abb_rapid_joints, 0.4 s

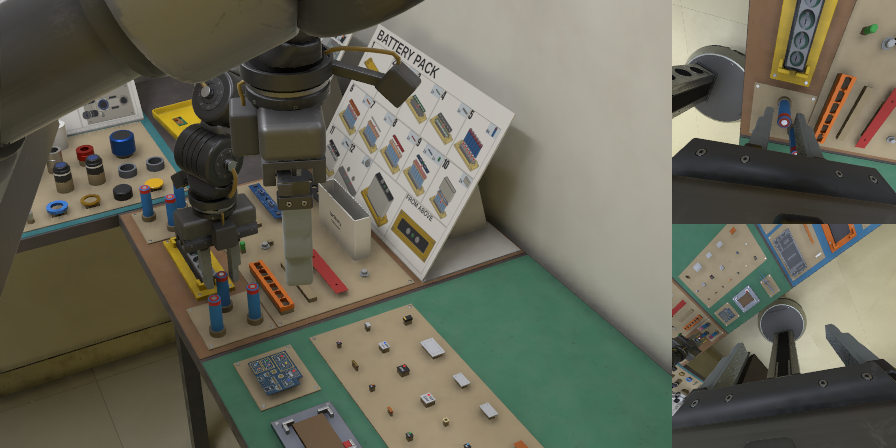R joints 120 18 -95 131 -74 24 -154, 372 -107 458, 0 0 -100, 0 -100 0, 110. L joints 57 60 -112 118 -49 -37 69, 276 369 62, -1 0 -100, 93 36 0, 30. Torso joints 920. Base. Camera 350 -723 868, 8 83 -55, 99 -10 -1
T_ROB_R: MoveAbsJ [119.8,17.6,-94.9,131.5,-73.6,23.9,-153.9], vmax, fine, tool0;
T_ROB_R: g_MoveTo 110.0;
T_ROB_L: MoveAbsJ [56.9,59.6,-112.3,118.2,-48.5,-36.7,68.8], vmax, fine, tool0;
T_ROB_L: g_MoveTo 29.6;
Set_torso [920.4];
Set_base [0.0,0.0,0.0];

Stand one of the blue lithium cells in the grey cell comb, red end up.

T_ROB_L: MoveAbsJ [56.0,59.3,-112.2,117.1,-47.3,-36.8,67.7], vmax, fine, tool0;
